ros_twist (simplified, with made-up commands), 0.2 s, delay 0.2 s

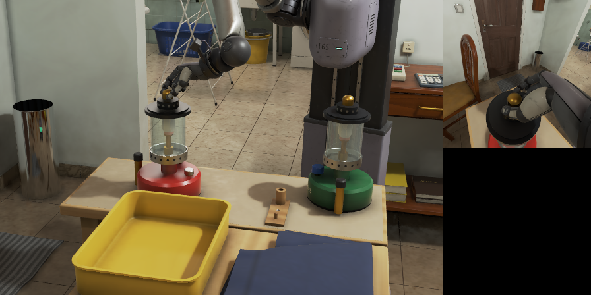R 537 -269 265, 54 -46 -70, -64 -77 1, 20, tips 12 17 104, 13 62 105, 5 37 57, -8 34 52. Base. Camera 1799 522 720, -83 -42 -37, -46 89 2

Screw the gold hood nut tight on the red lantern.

twist: {linear: {x: 0.001, y: -0.005, z: 0.001}, angular: {x: -0.01, y: 0.16, z: 1.70}}
gripper: {position: 0.020}
thumb: {thumb_x: 0.000, thumb_y: 0.000, thumb_z: 0.000}
index: {index_x: 0.000, index_y: 0.000, index_z: 0.000}
middle: {middle_x: 0.000, middle_y: 0.000, middle_z: 0.000}
ring: {ring_x: 0.000, ring_y: 0.000, ring_z: 0.006}
cmd_vel: {linear: {x: 0.000, y: 0.000}, angular: {z: 0.00}}
